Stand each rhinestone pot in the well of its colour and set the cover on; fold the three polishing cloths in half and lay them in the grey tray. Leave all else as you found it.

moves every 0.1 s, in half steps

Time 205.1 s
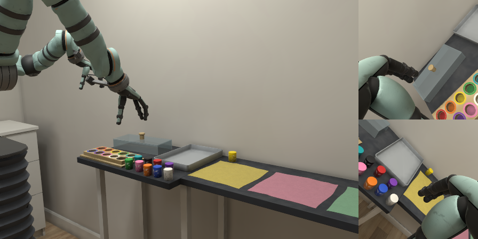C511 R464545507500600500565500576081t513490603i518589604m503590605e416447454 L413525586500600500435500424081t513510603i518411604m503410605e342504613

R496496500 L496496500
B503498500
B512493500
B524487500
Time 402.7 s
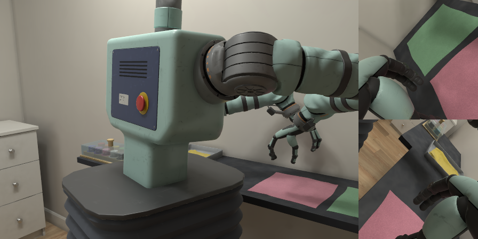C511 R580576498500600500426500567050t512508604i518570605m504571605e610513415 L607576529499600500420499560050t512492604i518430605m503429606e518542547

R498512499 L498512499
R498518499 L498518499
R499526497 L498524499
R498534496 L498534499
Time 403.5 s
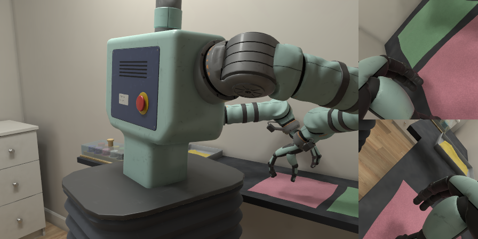C511 R581592498499600500426499567050t512508604i518570605m504571605e608524416 L608592529500600500420500560050t512492604i518430605m503429606e518547542

R499544497 L498542499
R499536497 L497534501
R498528499 L498528499
R497520498 L498520499
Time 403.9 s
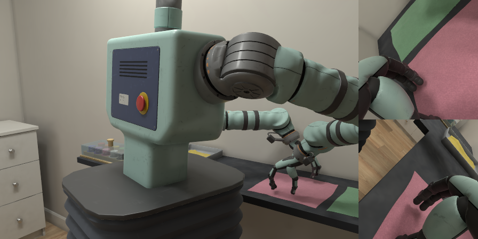C511 R581601497499600500426499567050t512508604i518570605m504571605e606530416 L608601529500600500420500560050t512492604i518430605m503429606e519548539

R498514499 L498512499
L497504498
hold
hold
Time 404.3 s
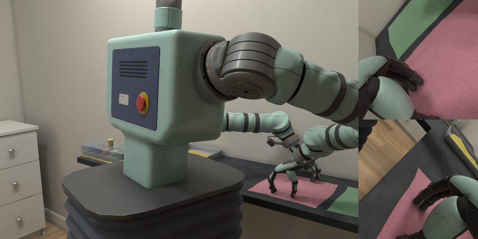C511 R581603497500600500426500567050t512508604i518570605m504571605e606531417 L608603529500600500420500560050t512492604i518430605m503429606e519548538

hold
R498498499 L497498501
R498500499 L497500501
R497502501 L498502499
R497502501
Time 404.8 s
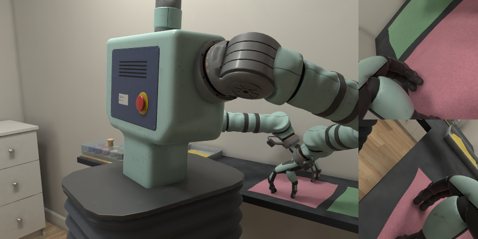C511 R581604497500600500426500567050t512508604i518570605m504570605e605531417 L608604529501600500420501560050t512493604i518430605m503430605e520548538

R498502499 L496502500
Li500499500
R498504499498500499500i500501500 Lm501500500
R498502499 L497504501
Lt501499500
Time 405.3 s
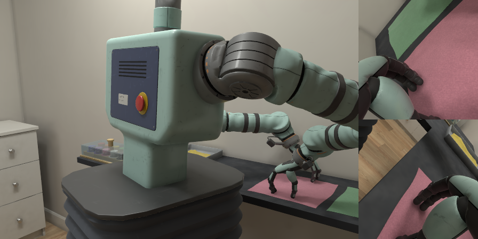C511 R581604497500600500426500567050t512508604i518570605m503570605e605531417 L608604529501600500420501560050t512492604i518430605m503430605e520548538

hold
Rm500501501
Ri500502500
Rt501500500
hold
R498502499500500500500 L496502500498500499500i500498500
Rt501501501
Ri500499500 L497502501498500499500i500499500
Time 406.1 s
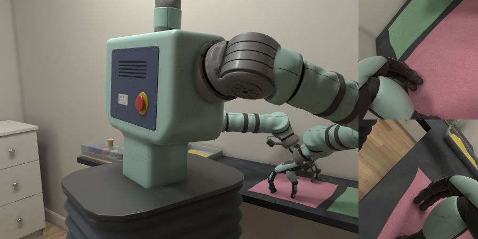C511 R581604497500600501426499567051t513508604i518572605m503570605e605532417 L608604529501600499420501561050t512492604i518429605m504429605e520548538

Li500501500
Rt501501500 Lt501499501
Rt501500500m500500501
Rt500504500i500496500m500498500
Rt501509499i500493500m500496499
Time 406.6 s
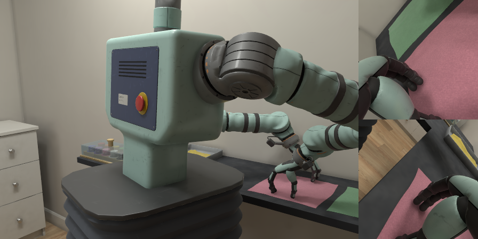C511 R581603497500600501426500567049t513508605i518570605m503570605e605531417 L608603529501600499420501561050t513492605i518429605m504429605e520548538

Rt501510499i500493500
Rt501508500i500496500 Lt500498500i500502500m500501500
Rt501516498i500491499m500494500 Lt501488499i500508500m500504500
Rt502526494i500483497m500490499 Lt501477496i499515498m500508499
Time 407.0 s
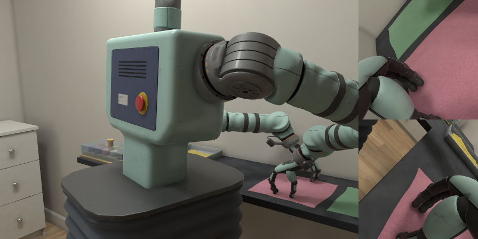C511 R581604497500600500426500567035t513515604i518561605m503564605e606531417 L608603529501600499420501561045t513491605i518434605m504432605e520548538

Rt503533490i500480495m500488498 Lt502467492i499521496m500512498
Rt503528490i499482495m500487497 L498502496498500496500t503466490i500519495m500513497
Ri499488496m500488498 Lt503475490i500516495m500513497
R499498497t501511495i499489496m500491498 Lt501487495i500511497m500512498
